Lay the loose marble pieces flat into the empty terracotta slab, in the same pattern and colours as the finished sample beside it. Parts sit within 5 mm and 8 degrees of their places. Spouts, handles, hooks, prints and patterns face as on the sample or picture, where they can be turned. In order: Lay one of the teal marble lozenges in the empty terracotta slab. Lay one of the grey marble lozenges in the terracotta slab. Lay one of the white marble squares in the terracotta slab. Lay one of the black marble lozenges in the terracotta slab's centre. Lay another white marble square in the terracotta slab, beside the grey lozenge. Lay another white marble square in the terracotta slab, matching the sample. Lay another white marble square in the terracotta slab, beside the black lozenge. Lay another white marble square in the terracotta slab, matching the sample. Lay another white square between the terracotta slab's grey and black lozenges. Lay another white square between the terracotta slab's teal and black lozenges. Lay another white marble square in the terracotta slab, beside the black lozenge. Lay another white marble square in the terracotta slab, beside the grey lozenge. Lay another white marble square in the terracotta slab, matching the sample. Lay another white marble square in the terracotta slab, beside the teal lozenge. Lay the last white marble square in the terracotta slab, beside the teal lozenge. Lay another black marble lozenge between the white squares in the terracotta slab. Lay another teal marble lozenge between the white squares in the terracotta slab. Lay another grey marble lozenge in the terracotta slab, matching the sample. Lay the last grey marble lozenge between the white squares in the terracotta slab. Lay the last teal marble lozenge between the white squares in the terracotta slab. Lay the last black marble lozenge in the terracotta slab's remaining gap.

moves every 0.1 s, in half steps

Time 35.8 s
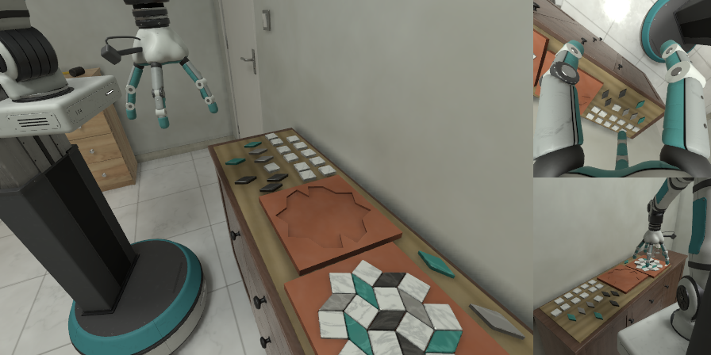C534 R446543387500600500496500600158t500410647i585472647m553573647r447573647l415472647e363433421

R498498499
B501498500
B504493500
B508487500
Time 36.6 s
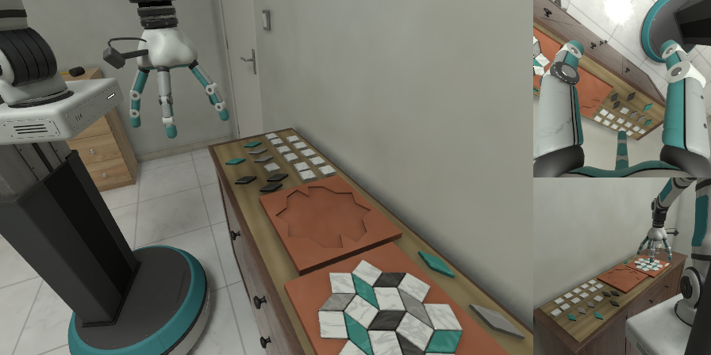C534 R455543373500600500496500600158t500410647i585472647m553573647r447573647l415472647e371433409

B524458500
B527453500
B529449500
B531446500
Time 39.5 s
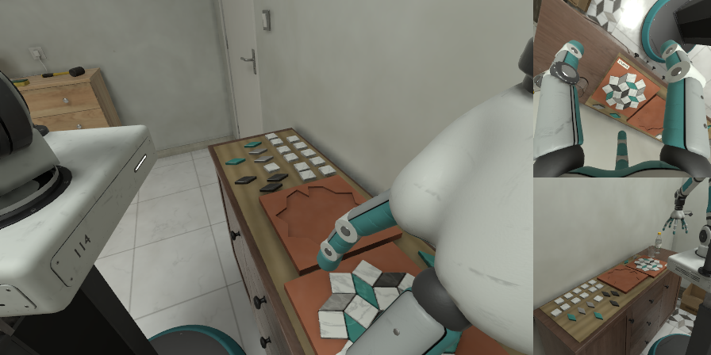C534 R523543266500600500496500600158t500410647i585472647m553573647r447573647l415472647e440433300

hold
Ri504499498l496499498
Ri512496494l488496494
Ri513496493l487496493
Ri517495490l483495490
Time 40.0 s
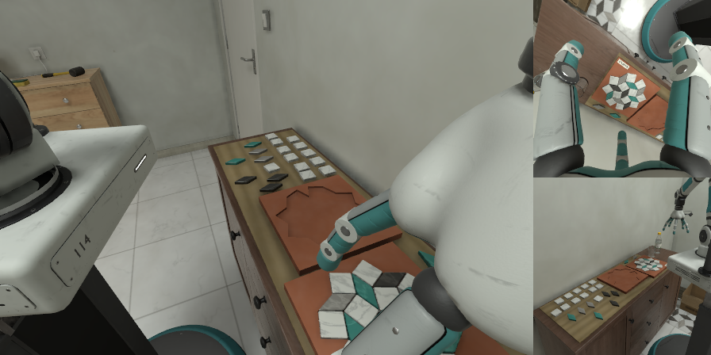C534 R523543266500600500496500600158t500410647i595469642m553573647r447573647l405469642e440433300

Ri513496491l487496491
Ri512496491l488496491
Ri509497493l491497493
hold
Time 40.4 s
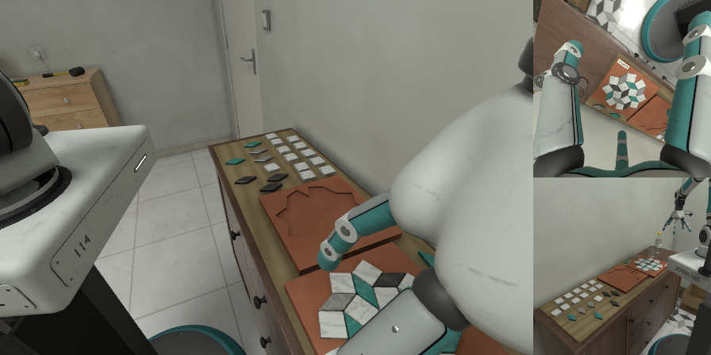C534 R523543266500600500496500600158t500410647i612464630m553573647r447573647l388464630e440433300

Rt500501500m499499500r501499500
R502500505500502500500t500505500m497496500r503496500
R508502512500506500500t500508500m495494500r505494500
R517506522500512500500t500510500m494492500r506492500
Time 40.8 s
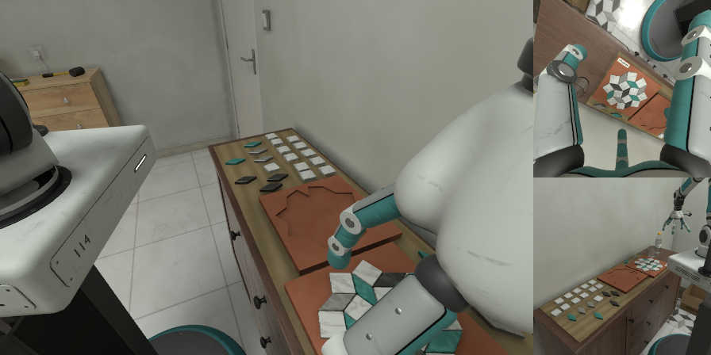C534 R525544268500600500499500600150t500417647i611464631m549567647r451567647l389464631e441433301

R523510528500514500500t500510500m494492500r506492500
R529516537500518500500t500508500m494492500r506492500
R532522540500520500500t500506500m494492500r506492500
R534526541500520500500t500505500m494491500r506491500
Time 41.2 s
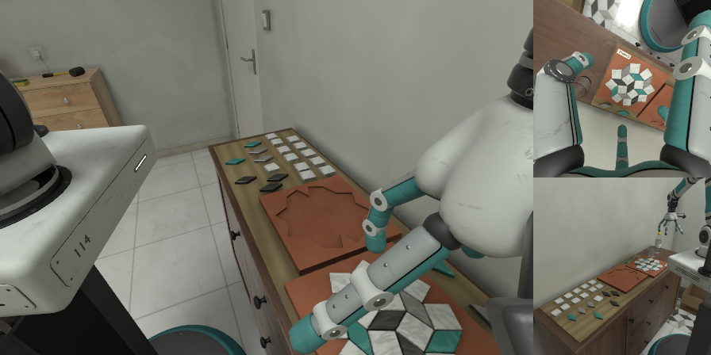C534 R532548276499600500513501599126t500427647i611464631m541557647r459557647l389464631e446435301

R534528541500522500500t500506500m494491500r506491500
R533530543500522500500t500507500m494491500r506491500
R533530543500520500500t500508500m494491500r506491500
R534532541501520498500t500508500m493491500r507491500
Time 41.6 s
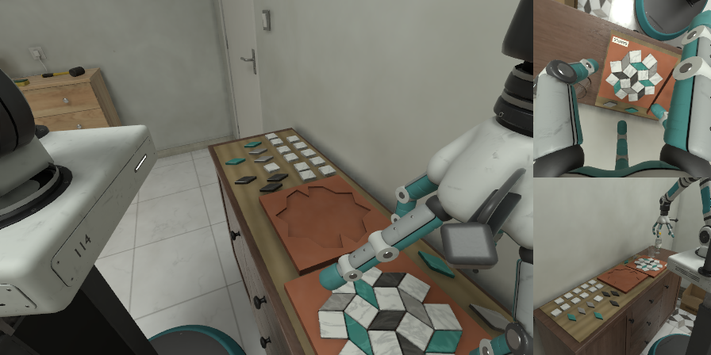C534 R540555286499600499529501596102t500436647i611464631m534546647r466546647l389464631e455438302

R534534541501520498500t500508500m493491500r507491500
R534538541502520501500t500508500m493491500r507491500
R536538541502522501500t500508500m493490500r507490500
R536540541501522498500t500509500m493490500r507490500
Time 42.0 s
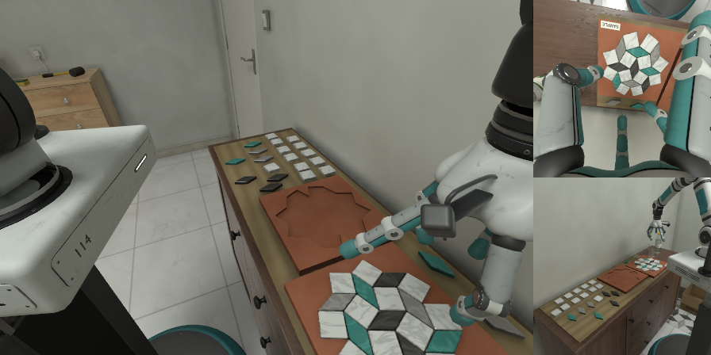C534 R547563294498600500543501590081t500445647i611464631m527537647r473537647l389464631e464444304

R534542541501520498500t500510500m493490500r507490500
R531542542500520500500t500510500m497495500r503495500
R534542541500522500500t500511499m497496499r503496499
R534544541501522498500t500511499
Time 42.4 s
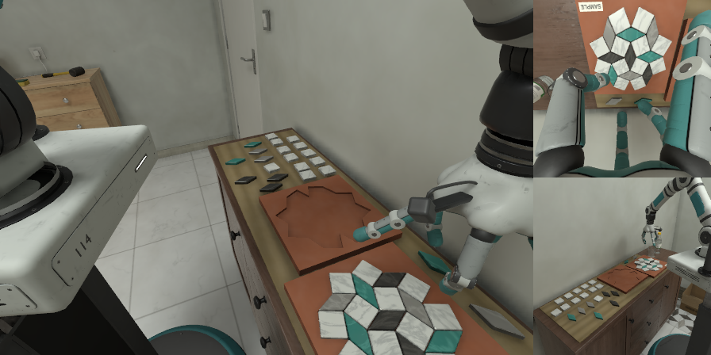C534 R555573303498600500557501582059t500458647i611464631m521528647r479528647l389464631e474451308

R534546541501520498500t500506500
R534548541500520500500t500505500
R534548541502520501500t500501500m499499500r501499500
R534550541503522499500t500504499i499500500m497496499r503496499l501500500
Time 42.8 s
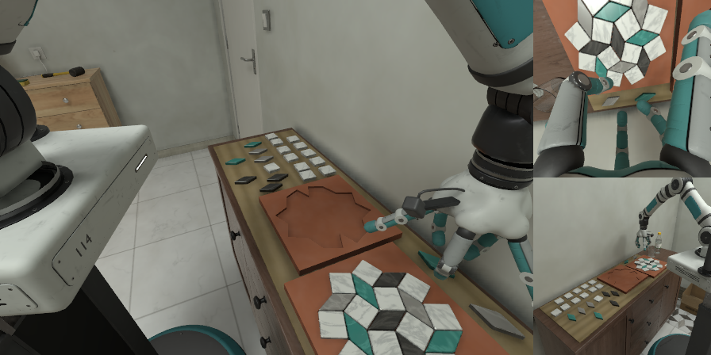C534 R565585314498600501571501570050t500465646i611464631m519526646r481526646l389464631e483460311

R534550541501522498500t500501500i501499498m500501500r500501500l499499498
R534550541500520500500t500503499i501499499m499499499r501499499l499499499
R536550541500520500500t500500501i502499498m501501501r499501501l498499498
R534554541501520498500i504499496m501501501r499501501l496499496
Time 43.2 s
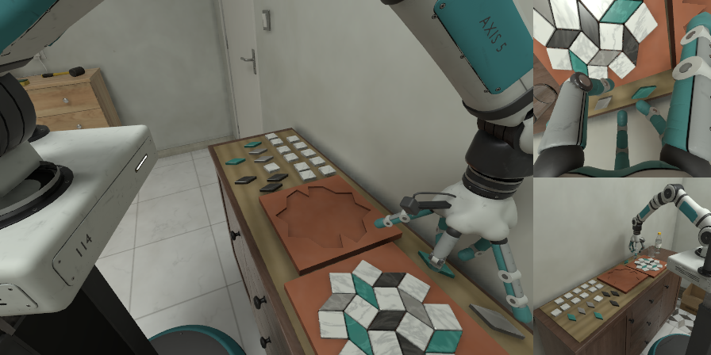C534 R573597324497600501582502557048t500467646i610464632m519526646r481526646l390464632e492472316

R534554541501520498500
R534554541501522498500
R534554539501522498500
R530546535501518498500
